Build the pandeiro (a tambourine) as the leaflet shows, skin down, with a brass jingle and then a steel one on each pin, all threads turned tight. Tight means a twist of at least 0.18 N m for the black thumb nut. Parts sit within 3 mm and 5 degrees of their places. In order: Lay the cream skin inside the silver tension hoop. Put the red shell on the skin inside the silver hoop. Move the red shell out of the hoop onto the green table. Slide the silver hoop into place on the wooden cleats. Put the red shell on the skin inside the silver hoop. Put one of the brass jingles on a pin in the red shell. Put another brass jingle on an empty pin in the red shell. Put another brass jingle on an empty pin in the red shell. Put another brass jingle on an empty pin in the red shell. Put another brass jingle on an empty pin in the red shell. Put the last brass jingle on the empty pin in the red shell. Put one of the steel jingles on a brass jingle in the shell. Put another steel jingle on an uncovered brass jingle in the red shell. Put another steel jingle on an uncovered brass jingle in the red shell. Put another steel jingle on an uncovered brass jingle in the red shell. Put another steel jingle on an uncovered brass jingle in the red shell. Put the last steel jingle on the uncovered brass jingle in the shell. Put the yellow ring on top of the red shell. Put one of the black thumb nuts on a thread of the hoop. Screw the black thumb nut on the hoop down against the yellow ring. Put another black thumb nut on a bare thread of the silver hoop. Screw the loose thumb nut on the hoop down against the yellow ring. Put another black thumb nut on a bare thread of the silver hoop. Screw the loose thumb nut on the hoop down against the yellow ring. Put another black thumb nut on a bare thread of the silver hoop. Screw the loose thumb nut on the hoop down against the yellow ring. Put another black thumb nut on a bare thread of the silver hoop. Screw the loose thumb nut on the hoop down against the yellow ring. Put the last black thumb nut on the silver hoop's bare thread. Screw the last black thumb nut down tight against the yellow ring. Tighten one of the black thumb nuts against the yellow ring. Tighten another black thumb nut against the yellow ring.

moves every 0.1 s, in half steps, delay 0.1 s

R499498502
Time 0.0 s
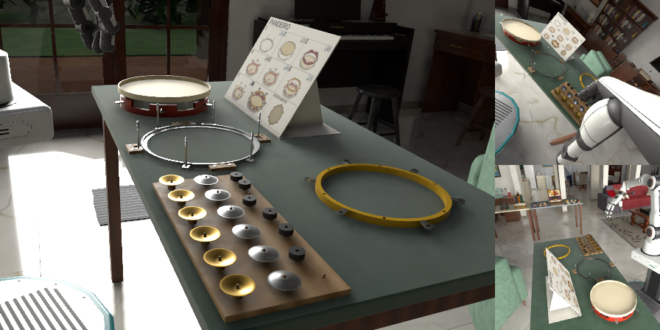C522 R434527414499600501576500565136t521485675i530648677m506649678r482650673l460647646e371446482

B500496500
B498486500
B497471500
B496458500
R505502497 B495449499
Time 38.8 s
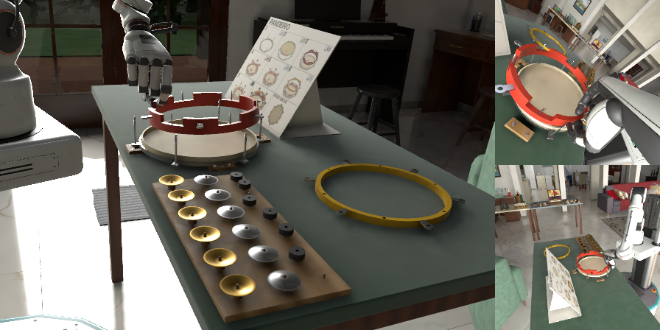C522 R450587549503598479545480413001t518549657i527579655m509564589r486561579l469560572e406461515

R501498496t515522489
hold
hold
Rt515523488i502486492
R501502496498502499500
R501506496497500501500
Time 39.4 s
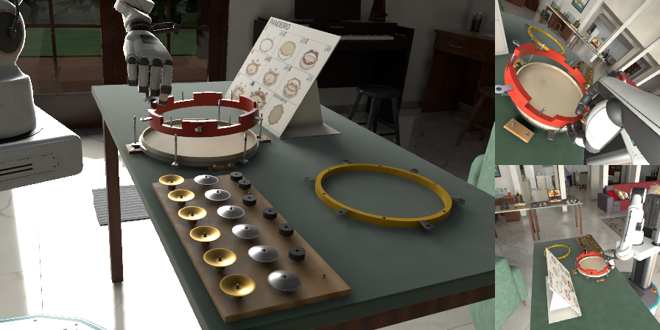C522 R450587549502598479545480413002t518548658i526579654m509564589r486561579l469560572e406462515

R501508496497498501500
R499506496497498501500
R499508497497498501500
R501508498497498503500
R501508496497498503500t515523487i503487493
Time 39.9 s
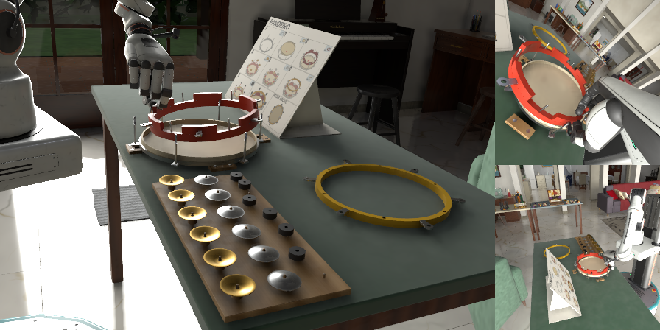C522 R450589549500597477549480415002t519548658i526579654m509564589r486561579l469560572e407463517

R501508496497498501500
R501508498497496501500
R501508498497496503500t512523487i501486492
R501508498497498503500
R501508498497500501500
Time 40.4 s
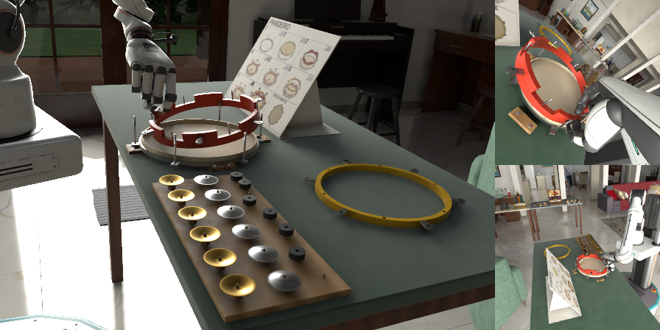C522 R450592550499597474554479419001t522549658i528579655m509564589r486561579l469560572e407465519

R499506496498500499500
R499500496498502499500i502487492
hold
R499498497501502498500
R497498497
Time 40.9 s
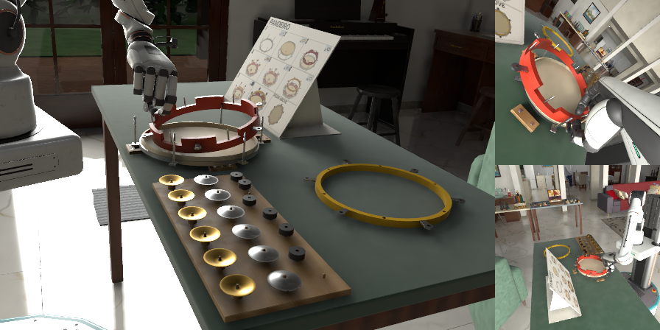C522 R451593549498596473556478420001t522549658i527579655m509564589r486561579l469560572e407465519

hold
hold
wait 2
R497496497500496500500
R497496497500484500500
R497496497501476498500
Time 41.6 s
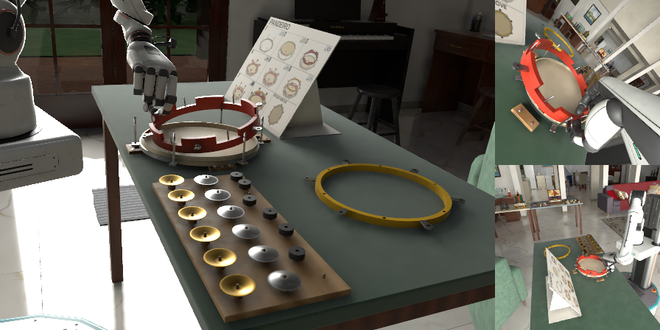C522 R451593550499596473560478423001t523549657i526579655m509564589r486561579l469560572e406464518

R497498497501474498500
R497498497501472498500i502487494
R497498497501472498500
R499496497503474499500
R499498497502476501500t506520489i502487493
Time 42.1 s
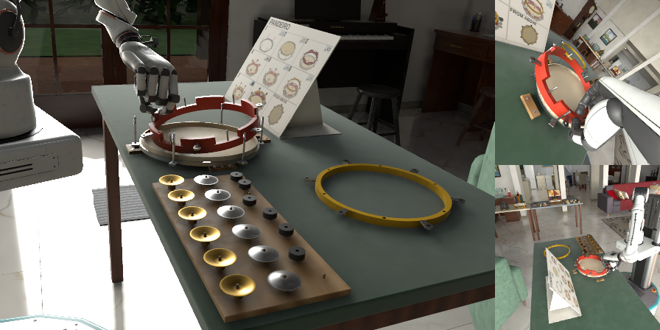C522 R450593549507596473578478442000t527551657i526579655m509564589r486561579l469560572e401460514

R501496498500482500500
R501498498501490498500
R501498498501496498500
Rt503517490i503487493
hold
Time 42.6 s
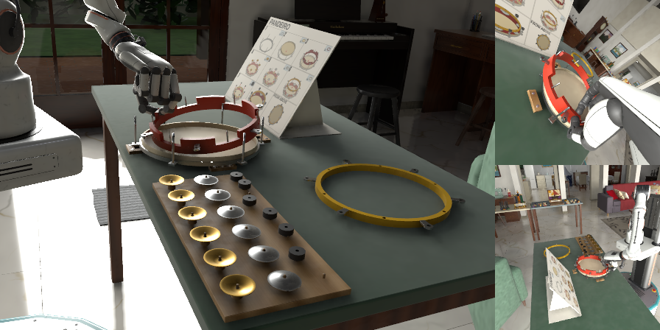C522 R451593549510596474585478453000t528553656i526579655m509564589r486561579l469560572e400458512

hold
R501500498502500501500t501509496i501493497
Rt499500500i499500500
Rt499499500i498501500
Rt500498500i499502500
